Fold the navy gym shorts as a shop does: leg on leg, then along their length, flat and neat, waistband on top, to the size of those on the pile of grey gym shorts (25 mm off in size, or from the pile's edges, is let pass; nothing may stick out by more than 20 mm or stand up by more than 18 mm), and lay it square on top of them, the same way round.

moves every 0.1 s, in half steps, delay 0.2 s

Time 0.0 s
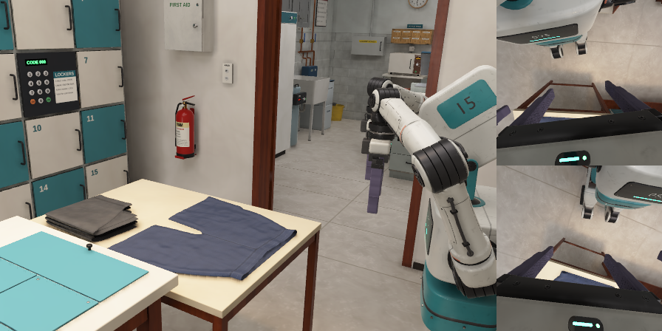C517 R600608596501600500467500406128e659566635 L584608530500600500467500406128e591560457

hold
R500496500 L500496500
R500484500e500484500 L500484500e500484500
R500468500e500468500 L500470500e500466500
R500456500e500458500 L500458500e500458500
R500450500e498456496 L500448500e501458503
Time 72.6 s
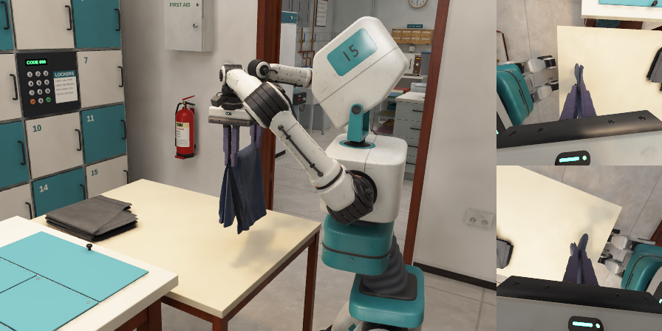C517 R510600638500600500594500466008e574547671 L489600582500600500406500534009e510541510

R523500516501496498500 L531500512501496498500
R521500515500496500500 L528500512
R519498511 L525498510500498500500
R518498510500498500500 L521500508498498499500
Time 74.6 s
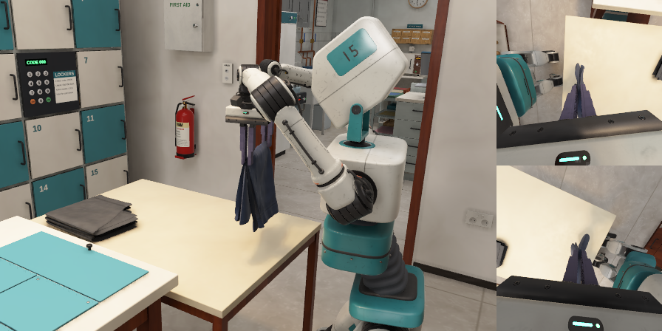C517 R518600643500600500596500470008e583550677 L501600586500600500405500530009e514538513

hold
hold
hold
hold
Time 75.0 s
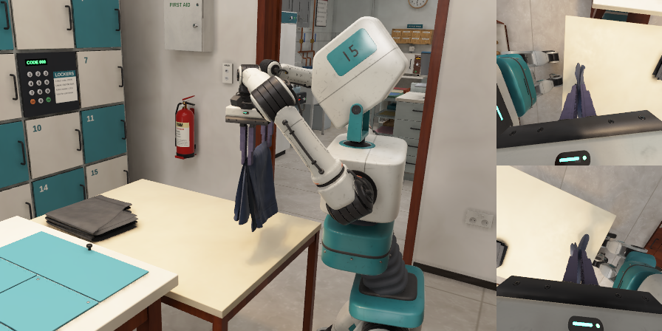C517 R518600643500600500596500470008e583550677 L501600586500600500405500530009e514538513

hold
hold
hold
hold
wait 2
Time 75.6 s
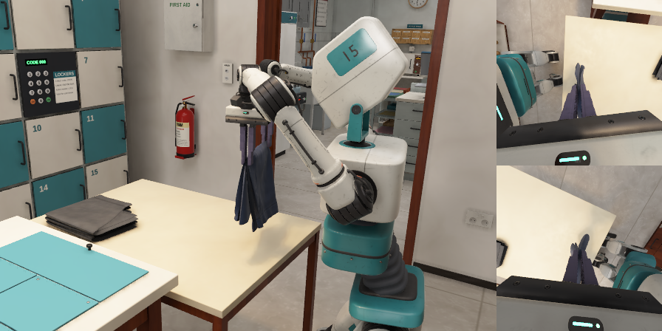C517 R518600643500600500596500470008e583550677 L501600586500600500405500530009e514538513

hold
B500500497
B500500492
B500500486
B500500480
B500500474
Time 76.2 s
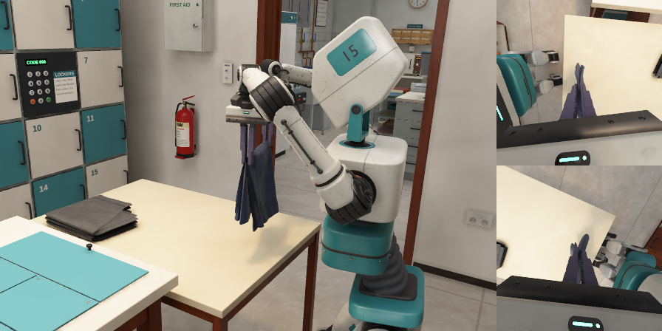C517 R520600645500600500595500469008e584550677 L501600588500600500405500531009e513538513

B500500469
L502498501 B500500464
R502498501 B500500458
B500500453
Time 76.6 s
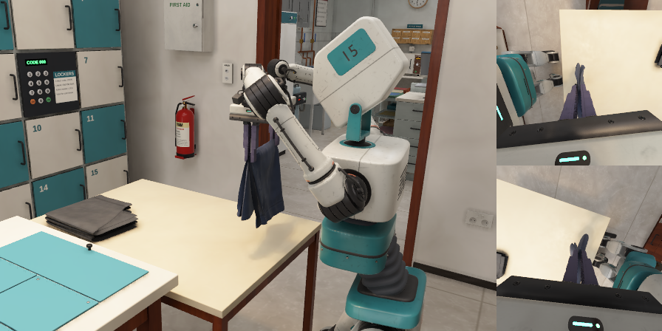C517 R527600651500600500592500461008e593550678 L504600596500600500408500539009e510538520

B500500449
L500500500 B500500444
B500500440
R502500501 B500500436
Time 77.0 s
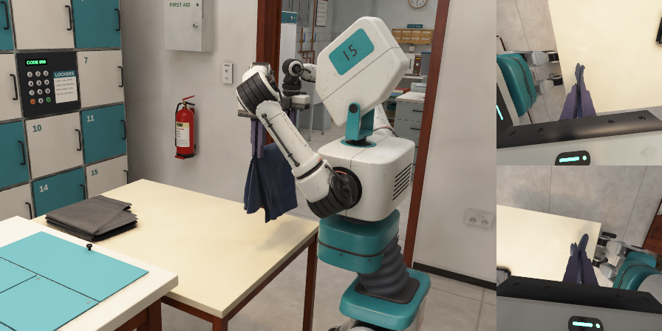C517 R541600660500600500585500448008e610550677 L510600609500600500415500552009e505538532

R502500501500502500500 B500500432
B500500428
B500500426
B500500423
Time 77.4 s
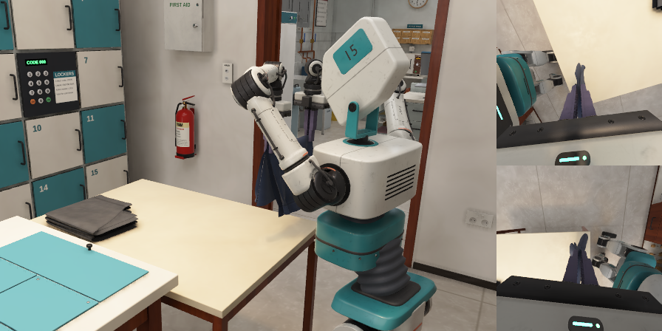C517 R562600669500600500573500432008e633550672 L522600625500600500427500568009e502538550

L500498500 B500500421
B500500419
B500500418
B500500416
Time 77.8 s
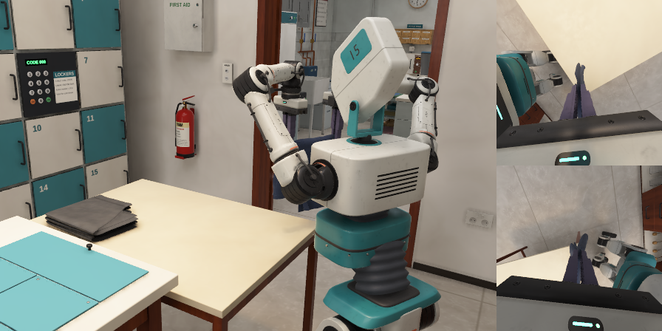C517 R589600673500600500555500416008e658550660 L539600641500600500445500584009e502538573

R501498498 B500500415
B500500415
B500500416
B500500416
